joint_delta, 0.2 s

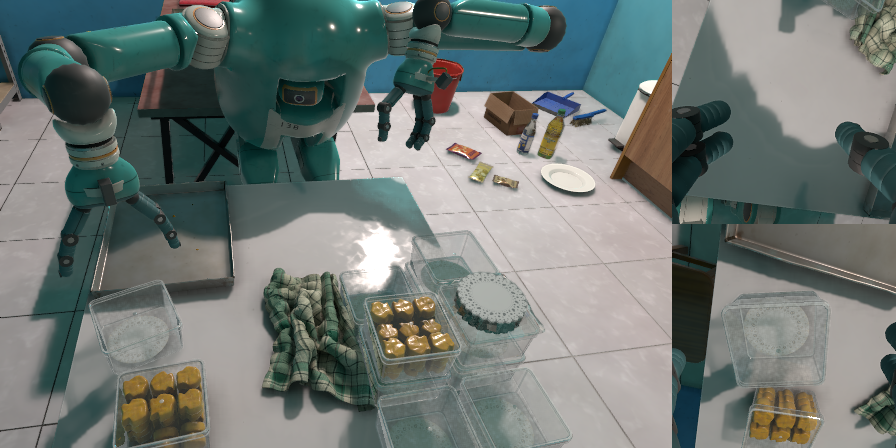R joints 102 83 -49 76 -90 97 95, 612 -426 143, 10 2 -99, -23 97 0, 126, tips 0 -76 145, 12 74 146, -12 74 146. L joints 121 77 -58 136 -90 79 14, 453 92 191, 36 -30 -89, 17 -91 38, 69, tips 0 43 146, 12 -43 147, -12 -43 147. Torso joints 257. Camera 1214 -335 642, -73 30 -62, 32 94 7

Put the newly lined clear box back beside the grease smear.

done
